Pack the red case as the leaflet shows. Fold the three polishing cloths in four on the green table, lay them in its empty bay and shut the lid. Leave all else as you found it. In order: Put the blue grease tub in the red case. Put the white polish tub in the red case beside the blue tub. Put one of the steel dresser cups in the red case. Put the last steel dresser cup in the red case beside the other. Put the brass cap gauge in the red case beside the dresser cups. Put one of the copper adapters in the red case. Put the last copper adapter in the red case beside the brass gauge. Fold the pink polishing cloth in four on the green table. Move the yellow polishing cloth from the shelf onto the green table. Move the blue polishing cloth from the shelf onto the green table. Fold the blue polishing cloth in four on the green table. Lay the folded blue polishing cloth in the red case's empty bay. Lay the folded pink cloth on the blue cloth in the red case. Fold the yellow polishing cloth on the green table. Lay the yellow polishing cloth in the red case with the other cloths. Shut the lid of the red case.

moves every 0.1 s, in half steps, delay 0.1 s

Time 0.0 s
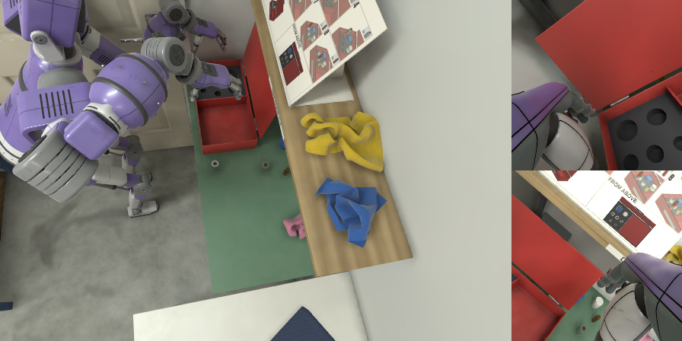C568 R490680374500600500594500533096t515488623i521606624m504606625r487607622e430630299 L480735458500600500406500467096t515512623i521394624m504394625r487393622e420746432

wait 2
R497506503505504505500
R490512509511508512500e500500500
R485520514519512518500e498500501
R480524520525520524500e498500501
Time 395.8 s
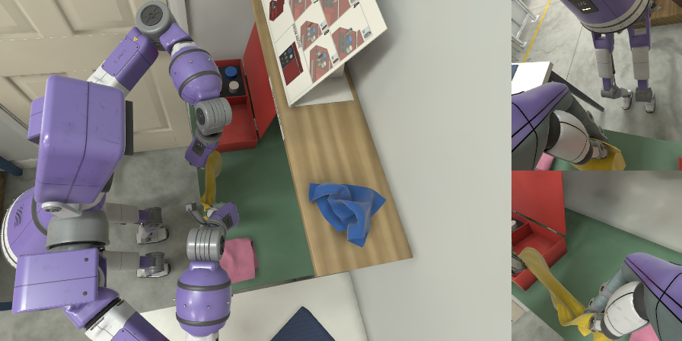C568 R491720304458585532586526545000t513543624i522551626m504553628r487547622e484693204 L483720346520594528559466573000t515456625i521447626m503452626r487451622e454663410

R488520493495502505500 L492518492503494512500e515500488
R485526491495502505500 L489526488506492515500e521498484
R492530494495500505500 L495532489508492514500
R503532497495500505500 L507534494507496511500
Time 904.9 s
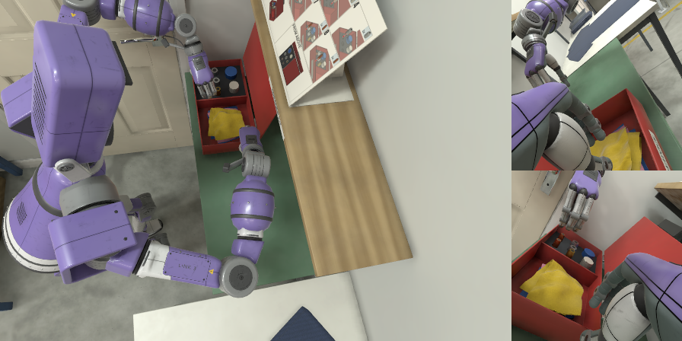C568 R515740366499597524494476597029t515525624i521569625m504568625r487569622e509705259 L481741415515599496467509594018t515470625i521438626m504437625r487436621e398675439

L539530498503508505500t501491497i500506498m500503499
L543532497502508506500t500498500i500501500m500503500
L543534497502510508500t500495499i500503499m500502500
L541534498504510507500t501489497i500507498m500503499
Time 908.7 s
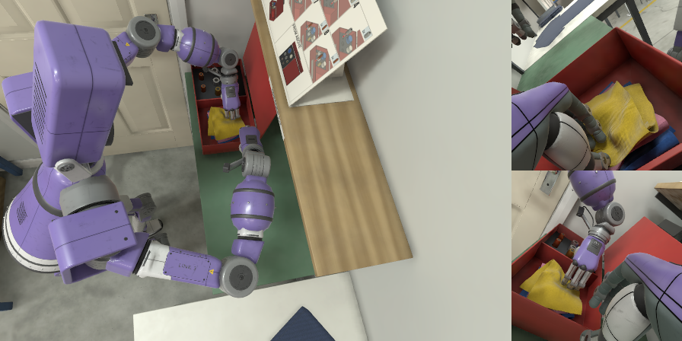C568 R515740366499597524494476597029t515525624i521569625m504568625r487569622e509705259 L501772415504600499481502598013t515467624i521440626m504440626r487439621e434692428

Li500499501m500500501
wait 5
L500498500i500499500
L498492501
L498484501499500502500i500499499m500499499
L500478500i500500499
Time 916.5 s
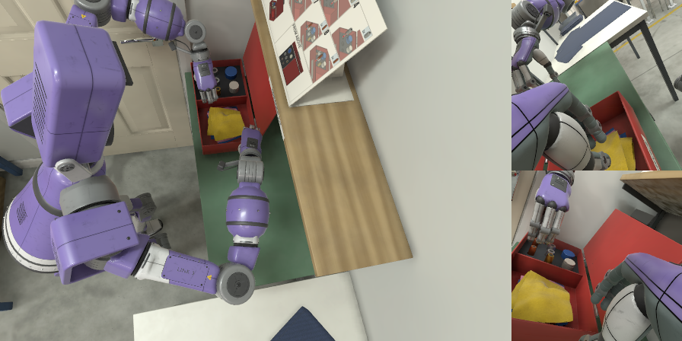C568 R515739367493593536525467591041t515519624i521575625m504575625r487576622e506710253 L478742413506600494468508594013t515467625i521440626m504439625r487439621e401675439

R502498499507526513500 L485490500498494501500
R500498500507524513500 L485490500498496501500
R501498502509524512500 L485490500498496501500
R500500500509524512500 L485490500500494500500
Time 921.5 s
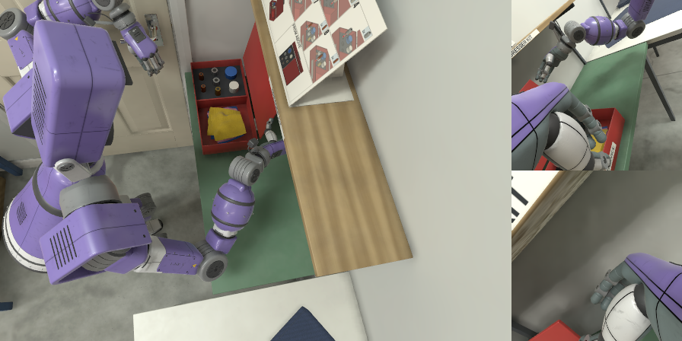C568 R541715374504525597599513492041t515519624i521575625m504575625r487576622e489741272 L436712415507600494426509567013t515467625i521440626m504439625r487439621e349693426

R499500513e508496506
R499500511e502498508
R497500511e499500511
R497500511e499500511
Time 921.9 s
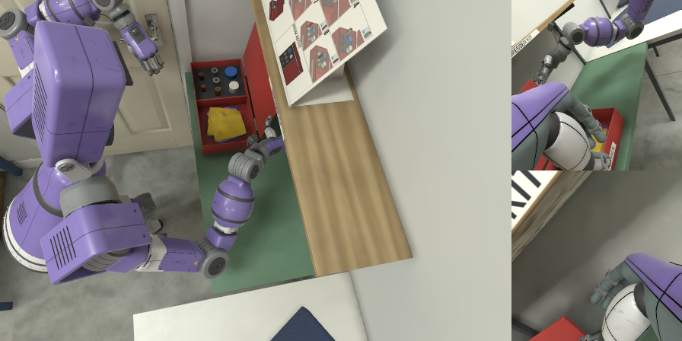C568 R541715377504525597599513492041t515519624i521575625m504575625r487576622e490740273 L436712415507600494426509567013t515467625i521440626m504439625r487439621e349693426

R499502511e501502510
R499500511e501500510
R499498511e501500512
R499498511e499500513
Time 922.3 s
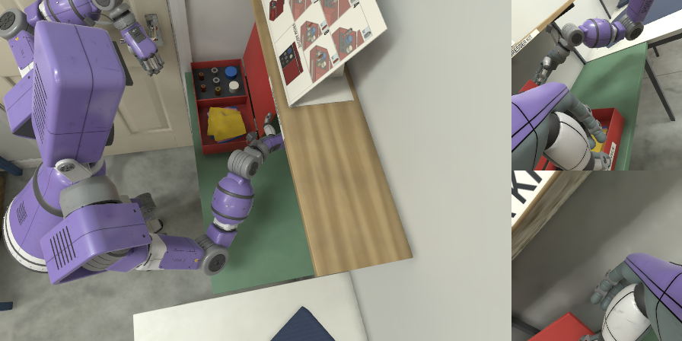C568 R541715379504525597599514493041t515519624i521575625m504575625r487576622e490740275 L436712415507600494426509567013t515467625i521440626m504439625r487439621e349693426

R497500511
R497500511
R497500513
R497500513
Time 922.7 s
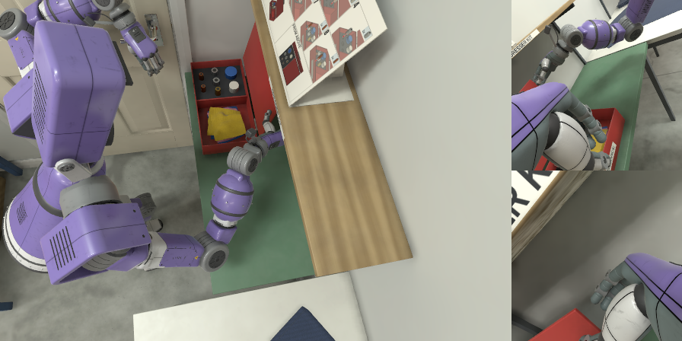C568 R540715382504525597599513492041t515519624i521575625m504575625r487576622e490740278 L436712415507600494426509567013t515467625i521440626m504439625r487439621e349693426

R497500511
R499502511
R499500511
R499500511
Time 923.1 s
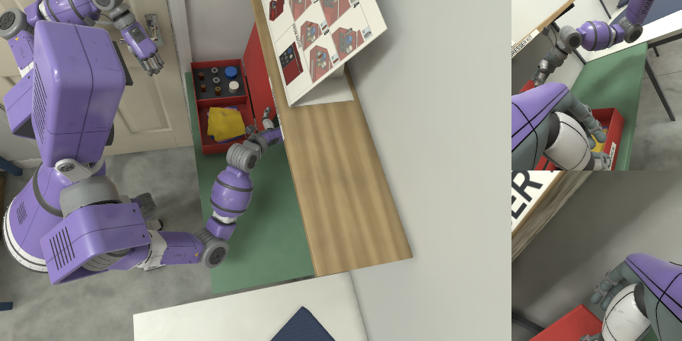C568 R540715385504525597599513492041t515519624i521575625m504575625r487576622e489740280 L436712415507600494426509567013t515467625i521440626m504439625r487439621e349693426

R497500511
R497500511
R497500511
R498500509
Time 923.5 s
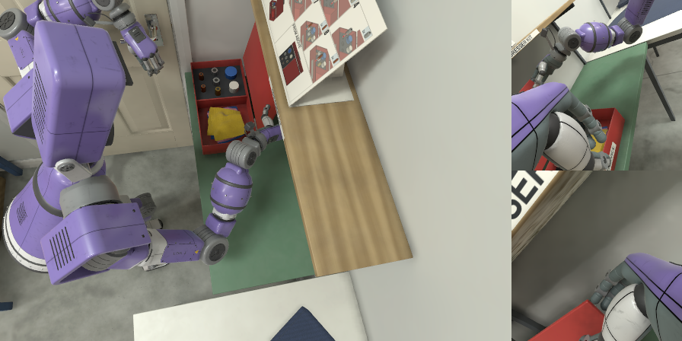C568 R539715387504525597599513493041t515519624i521575625m504575625r487576622e489740283 L436712415507600494426509567013t515467625i521440626m504439625r487439621e349693426

hold
R501500502
hold
R500500500500498500500
hold
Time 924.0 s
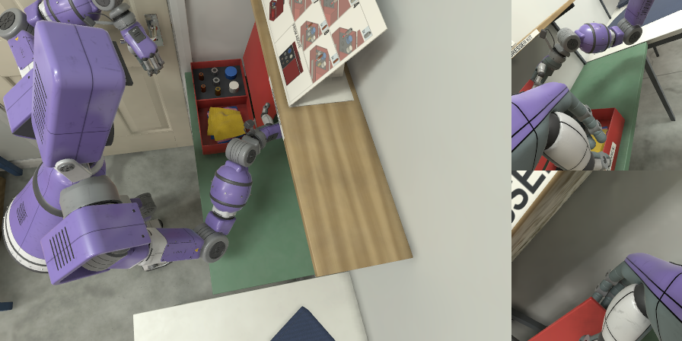C568 R539715388504525597599513493041t515519624i521575625m504575625r487576622e489740283 L436712415507600494426509567013t515467625i521440626m504439625r487439621e349693426

hold
Rt500505500i500495500m500496500r500495500
R498498499498500499500m500495500
R494498500497500497500t500505500i500495500m500495500r500495500
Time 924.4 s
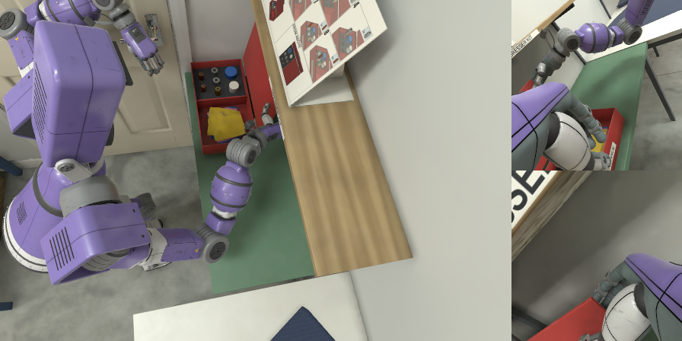C568 R539715387503526597599513493033t515523624i521571625m504571625r487571622e489740283 L436712415507600494426509567013t515467625i521440626m504439625r487439621e349693426

R489498499498500494500t500502500i500498500m500499500r500497500
R489498499498500492500t501510498i500494499m500498499
R489498497496500491500t500499500i500499500m500499500
R487498497496498491500t500507499i500495499m500497500
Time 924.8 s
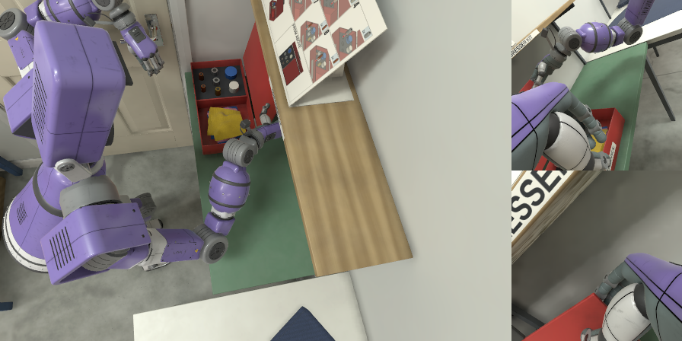C568 R536714387505528596600507493025t515528624i521567625m504569625r487569622e489741282 L436712415507600494426509567013t515467625i521440626m504439625r487439621e349693426

R487498499496498493500t499496501i500502500m500499500
R489498499496498493500
R489496499498500492500t500496501
R487496499498500492500
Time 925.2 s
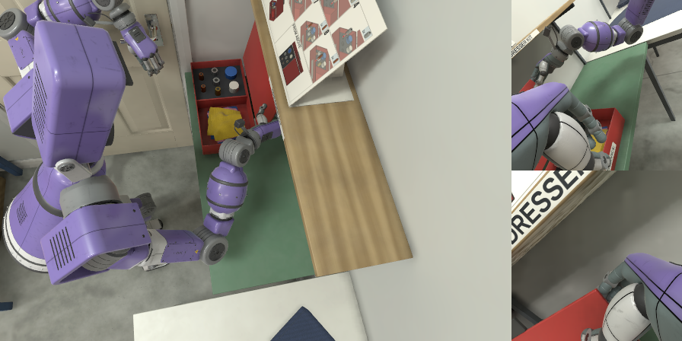C568 R534714387506529595600501494028t515526624i521569625m504569625r487569622e489741282 L436713415507600494426509567013t515467625i521440626m504439625r487439621e349693426

R487498499498498492500
R487498497496498493500i500499500e504496491
R489498497496500493500e504496493
R489496499496500493500
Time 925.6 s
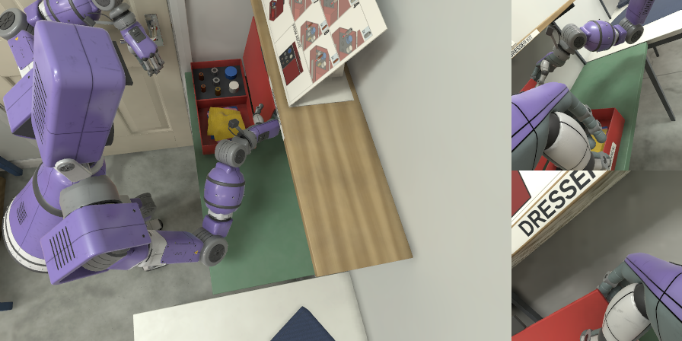C568 R532713386507531595600496494029t515525625i521569625m504569625r487569622e489741280 L436712415507600494426509567013t515467625i521440626m504439625r487439621e349693426

R489498499496498493500
R487496497497498490500
R489498497498500492500
R489498499496500493500i500499501
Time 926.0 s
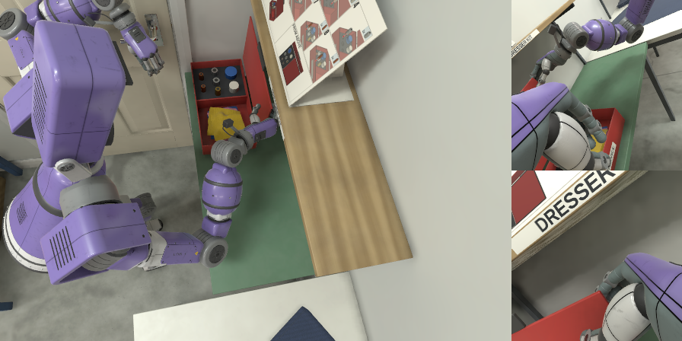C568 R529713386508533594599490495028t515525625i521569625m504569625r487569622e489741280 L436712415507600494426509567013t515467625i521440626m504439625r487439621e349693426

R487496499496500493500
R488496501496498493500i500498500
R488498501496498493500
R488498501496500493500i500499499
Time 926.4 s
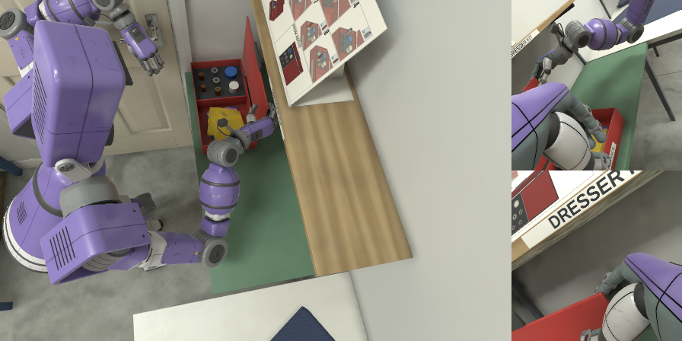C568 R527712386509536593599484496028t515525625i521568626m504568625r487569622e489741280 L436712415507600494426509567013t515467625i521440626m504439625r487439621e349693426

R488500501496500493500
R488500503496500493500
R489500505494500493500i500501500
R489498505494500493500
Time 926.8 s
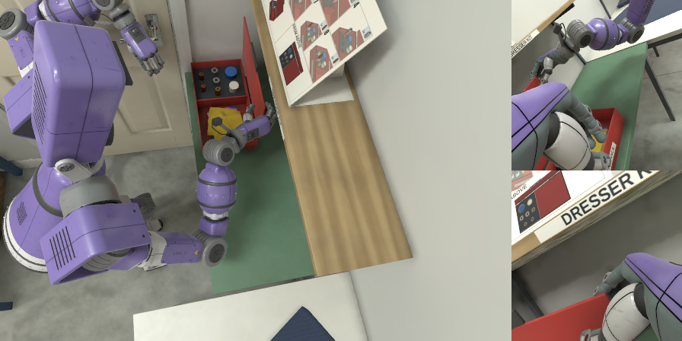C568 R524712387512539591598478497028t515525625i521568625m504568625r487569622e488741280 L436712415507600494426509567013t515467625i521440626m504439625r487439621e349693426

R489498505494500493500
R489500505495500495500
R489500505495500495500
R489500505494500493500
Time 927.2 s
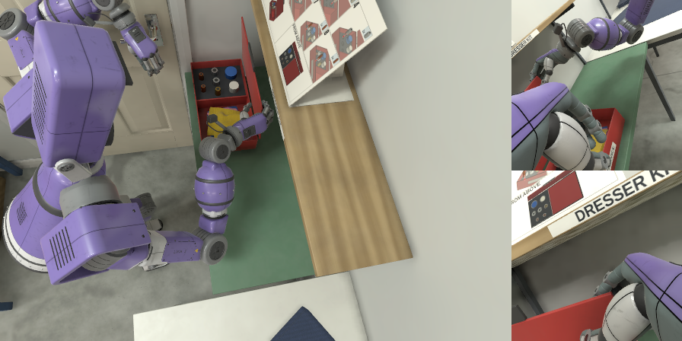C568 R522712387514542590597474498028t515525625i521569625m504568625r487569622e488741282 L436712415507600494426509567013t515467625i521440626m504439625r487439621e349693426

R489498505494500493500
R488498503497498495500
R488500503497498495500
R489500505494500493500e505494505
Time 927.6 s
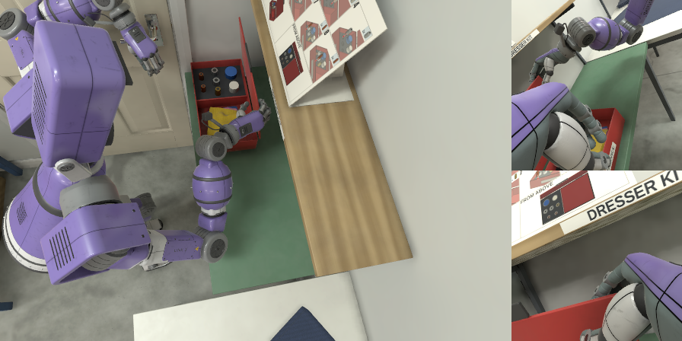C568 R519712388515545588595470499028t515525625i521569625m504568625r487569622e489741283 L436712415507600494426509567013t515467625i521440626m504439625r487439621e349693426

R489498505494500493500
R489498505494500493500
R489500505495500495500
R489500505495500495500
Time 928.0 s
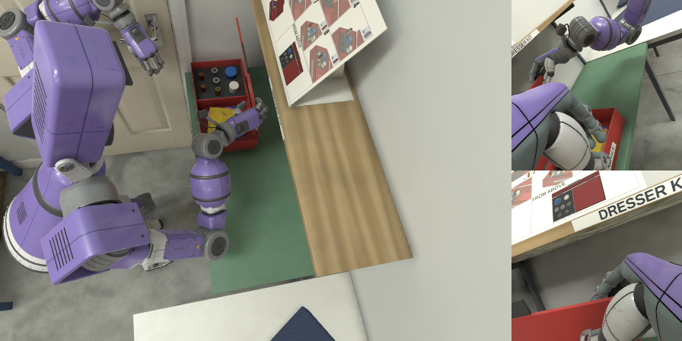C568 R517712389517548586594465501028t515525625i521569625m504568625r487569622e489740284 L436712415507600494426509567013t515467625i521440626m504439625r487439621e349693426

R488500503494500493500
R488500503494500493500
R489500505495500495500
R489498507497500495500
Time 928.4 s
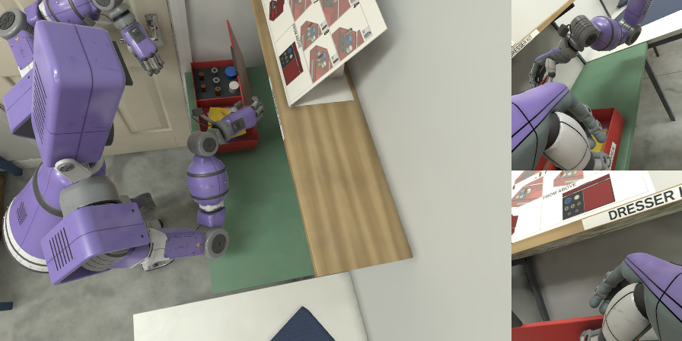C568 R515712390519550584592462502029t515525625i521569625m504568625r487569622e489740286 L436712415507600494426509567013t515467625i521440626m504439625r487439621e349693426

R489498505496500493500
R490500503495500495500
R494500502495500497500
R497500503
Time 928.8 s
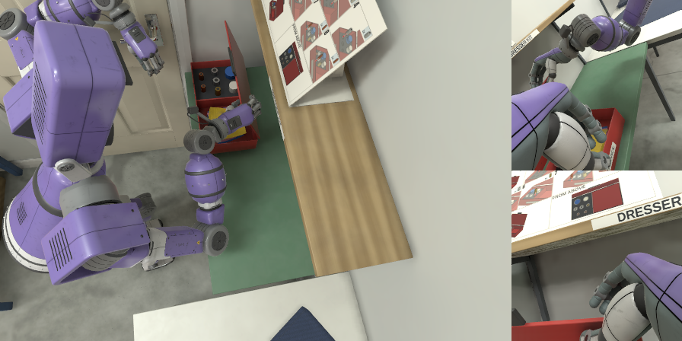C568 R513712391521552582591458503029t515525625i521569625m504568625r487569622e489739287 L436712415507600494426509567013t515467625i521440626m504439625r487439621e349693426

Rt500501499
Rt500502499
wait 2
R499502502499500498500
R495502503499500496500
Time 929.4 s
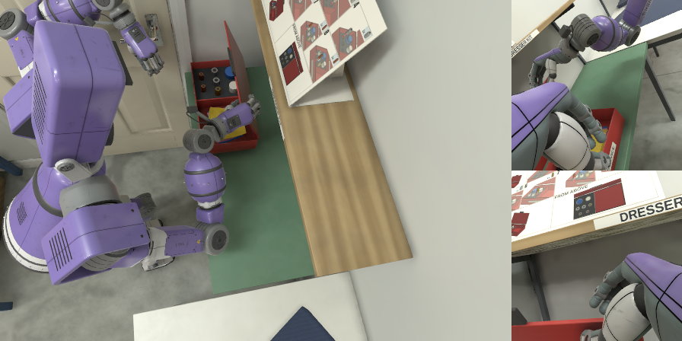C568 R513712391521552582591458503028t515525624i521569625m504568625r487569622e489739287 L436712415507600494426509567013t515467625i521440626m504439625r487439621e349693426

R490504509497500495500t500501500
R483506513496500493500
R479508516496500491500t500501501e499498513
R477508516496500491500
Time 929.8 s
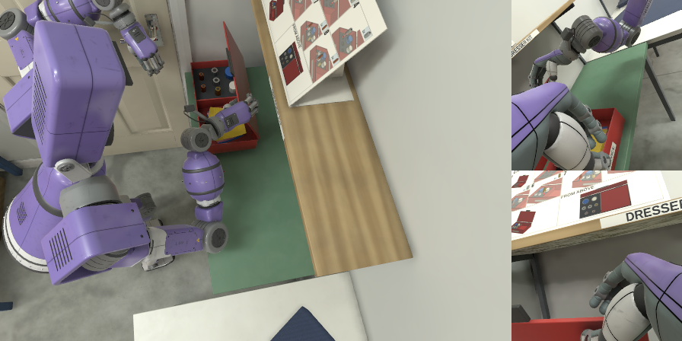C568 R510713393524553581589454504028t515525624i521569625m504568625r487569622e489739290 L436713415507600494426509567013t515467625i521440626m504439625r487439621e349693426

R478508518493500489500
R478508518493500489500
R478508518494500491500
R478508518494500491500
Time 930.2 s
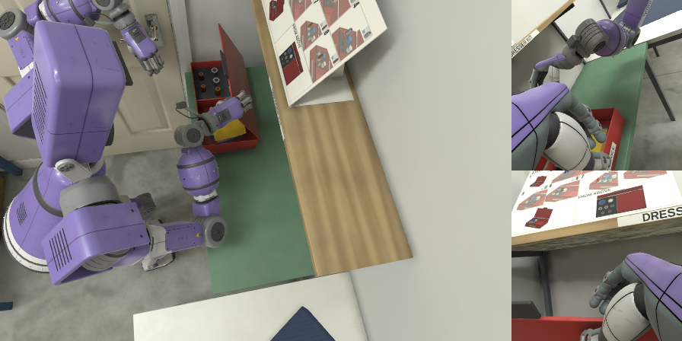C568 R505716397528556578585447507028t515525625i521569625m504568625r487569622e487740294 L436712415507600494426509567013t515467625i521440626m504439625r487439621e349693426

R478508518495500489500
R478508518495500489500t501501499
R480510518496500491500
R480510518496498491500e498496515
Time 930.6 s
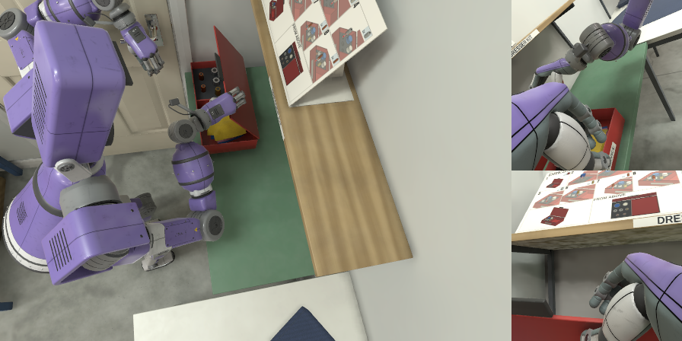C568 R501717401532556576581442509028t515525625i521569625m504568625r487569622e485740298 L436712415507600494426509567013t515467625i521440626m504439625r487439621e349693426

R480510518496498491500e497496513
R480510518496498493500e494498516
R480512518496498493500e491500515
R482512517498500492500e491502513
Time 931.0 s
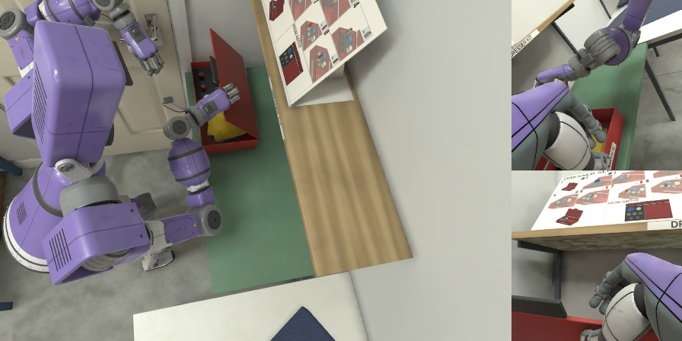C568 R496720405535557575576437512029t515525624i521569625m504568625r487569622e484740301 L436713415507600494426509567013t515467625i521440626m504439625r487439621e349693426

R480512518498498492500
R480514518498498492500
R480514518498498492500
R480512518498498492500
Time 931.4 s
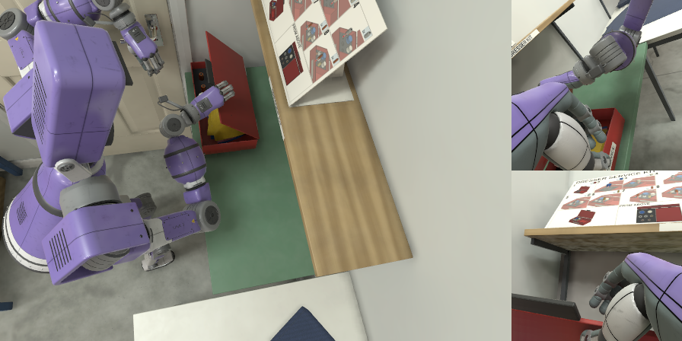C568 R493722408538556574573433514029t515525624i521569625m504568625r487569622e482740303 L436712415507600494426509567013t515467625i521440626m504439625r487439621e349693426

R482512517498498492500t501502500
R482512517498498492500
R481514515496498491500
R480514511496498491500t501503500e498496509
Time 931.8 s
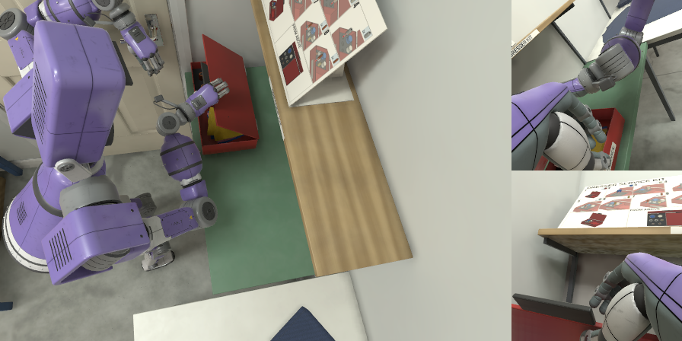C568 R488725412540555573568428517029t515524624i521569625m504568625r487569622e479741306 L436712415507600494426509567013t515467625i521440626m504439625r487439621e349693426

R479516507498498492500e504492507
R479516506498496492500e505494505
R479518506497496490500e502498501
R478520504498496492500
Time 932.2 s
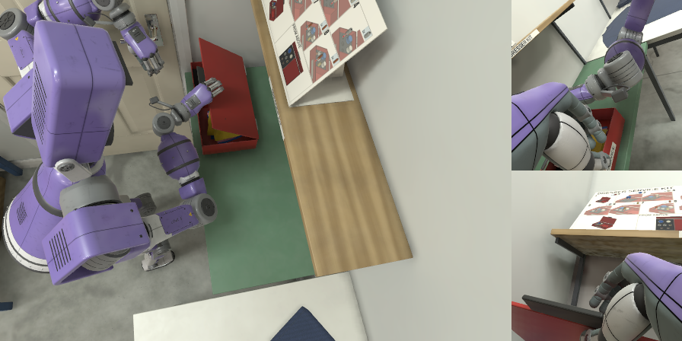C568 R484729414542554573562424520029t515525625i521569625m504568625r487569622e480740307 L436713415507600494426509567013t515467625i521440626m504439625r487439621e349693426

R478518502498496492500t500503499
R478520502497494490500
R480520503496494491500
R482520503496496493500
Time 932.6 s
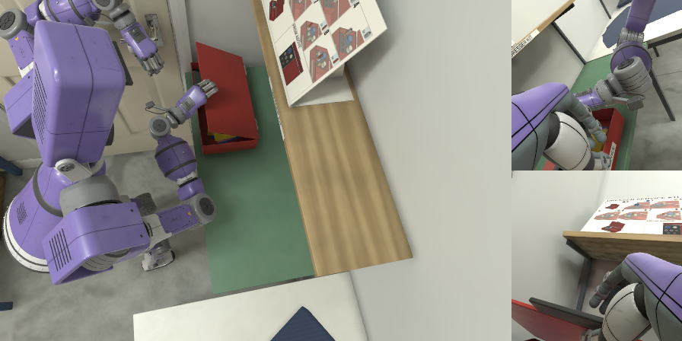C568 R479733414543553573556421523028t514525624i521569625m504568625r487569622e479741306 L436712415507600494426509567013t515467625i521440626m504439625r487439621e349693426

R480520501498496492500
R482520501497494490500t501503500
R484522500496494491500
R485524500496494491500
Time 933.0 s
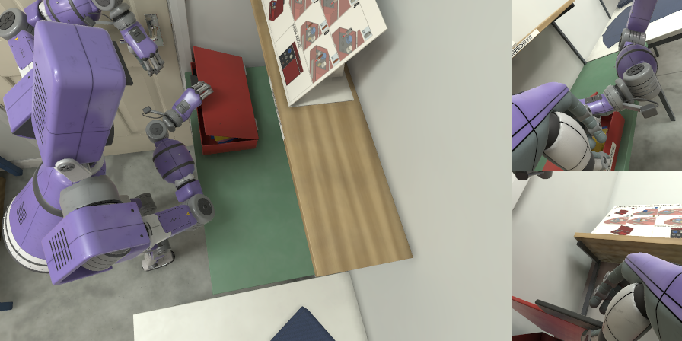C568 R476737414544551574551418527028t514525624i521569625m504568625r487569622e478742306 L436712415507600494426509567013t515467625i521440626m504439625r487439621e349693426

R485526498496494491500e503500495
R485526498497494490500t501502500e503498497
R487526499497494490500t501501500
R487524499496494493500
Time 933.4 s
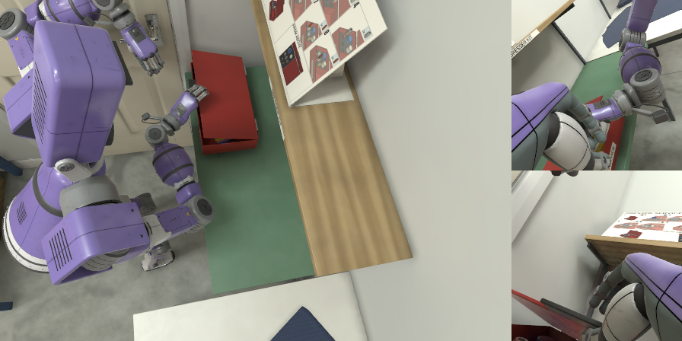C568 R472744414544550575543415531027t515527624i521569625m504568625r487569622e478742305 L436712415507600494426509567013t515467625i521440626m504439625r487439621e349693426

R489520499496496493500
R491518498497496495500t501500499
R492514500497498497500
R496506499499498498500
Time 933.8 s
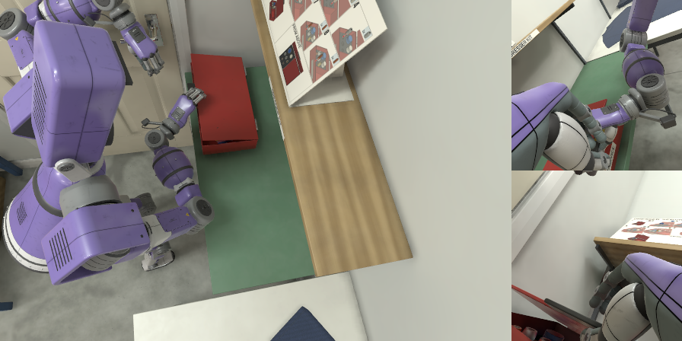C568 R470747414544550575538414534028t516526624i521569625m504568625r487569622e477743304 L436713415507600494426509567013t515467625i521440626m504439625r487439621e349693426

Rt500501500
R500500500t499501500
hold
hold
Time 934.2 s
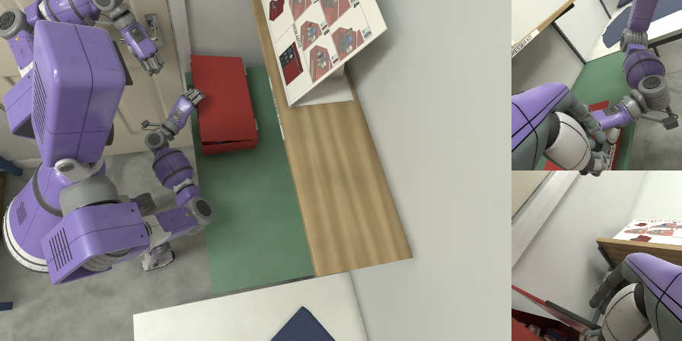C568 R470748414544549575538414534029t516525624i521569625m504568625r487569622e477743304 L436713415507600494426509567013t515467625i521440626m504439625r487439621e349693426

hold
R500500500498500499500t499502500
hold
R499502498
R498502499499498498500t499502500
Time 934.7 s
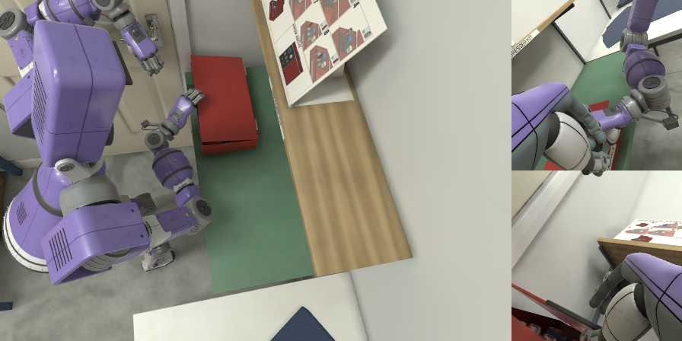C568 R470748414545550574537414535028t515525624i521569625m504568625r487569622e477743304 L436713415507600494426509567013t515467625i521440626m504439625r487439621e349693426

R498504499497496497500
R498506501497496495500
R496506499497498495500t499501500
R496506499497498495500
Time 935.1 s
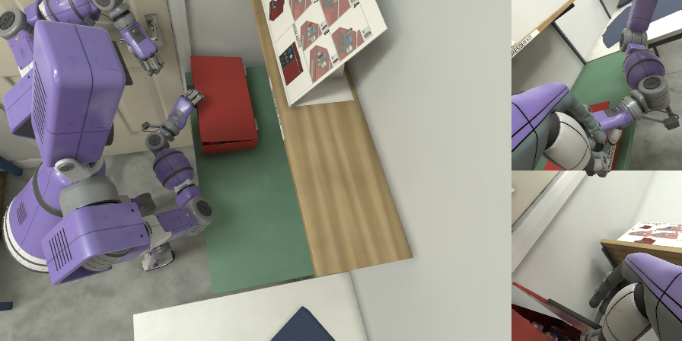C568 R469749414545550574533414538028t515525624i521569625m504568625r487569622e478743304 L436713415507600494426509567013t515467625i521440626m504439625r487439621e349693426

R496506499495496495500
R496506501495496497500t500502500
R496504501497496497500
R496504499
